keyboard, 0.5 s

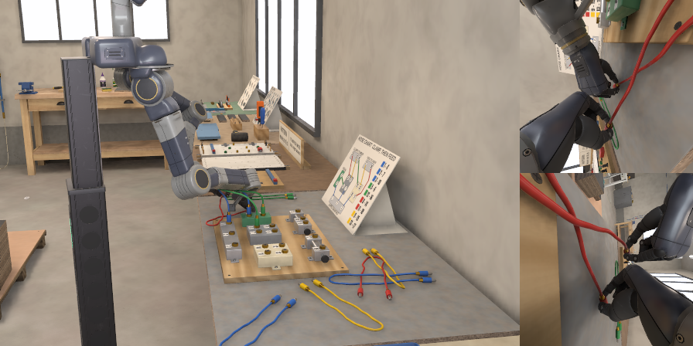R -43 660 2059, 41 75 51, -71 -8 69, 2, tips 13 34 125, 16 59 127, 6 43 74, -10 40 66, -21 39 59. L -147 614 2088, 11 71 70, -99 8 7, 1, tips 12 -35 124, 17 -59 126, 6 -45 62, -11 -43 55, -22 -42 50. Base. Camera 1524, 0 25 97, 100 1 0

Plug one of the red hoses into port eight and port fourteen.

R> d1 r91 s4 k1 e2 j2 x2 thumb 0 4 -1 index 1 -2 -1 middle 0 0 -5 ring 0 0 -4 little 1 1 -4 L> a1 x1 thumb 1 1 1
